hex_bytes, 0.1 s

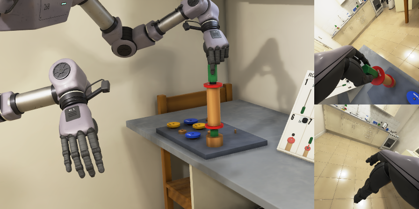R -162 394 1109, 23 97 -7, 7 -9 -99, 96, tips 15 -12 123, 26 105 124, 5 106 125, -16 106 122, -40 102 103. L 172 327 1797, 1 100 1, -16 -1 99, 13, tips 14 -26 124, 22 -64 125, 5 -45 63, -12 -42 56, -28 -40 51. Base. Camera 623, -2 24 97, 100 7 0

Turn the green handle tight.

8008008008008008000008008008008008008008008008008008008008008008008017F67FA7F680095BFFF800800800800800800800800800800800800800800800800800800
